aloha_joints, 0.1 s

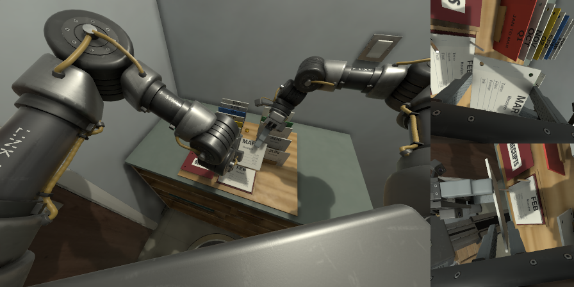R joints 99 50 -106 103 -62 49 99, 429 -232 192, -43 60 -67, 61 -36 -71, 20. L joints 109 -16 -113 117 -57 -41 -83, 431 -150 166, 54 -47 -70, 61 -35 71, 104. Torso joints 802. Base. Camera 125 -14 612, 62 -11 -78, -18 -98 0
[1.903, -0.283, -1.964, 2.035, -0.993, -0.717, -1.441, 0.95, 1.736, 0.880, -1.845, 1.798, -1.082, 0.853, 1.719, 0.18, 0.802, 0.000, 0.000, 0.000]

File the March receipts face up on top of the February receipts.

[1.903, -0.282, -1.963, 2.036, -0.992, -0.717, -1.441, 0.86, 1.739, 0.876, -1.848, 1.788, -1.086, 0.858, 1.713, 0.18, 0.802, 0.000, 0.000, 0.000]
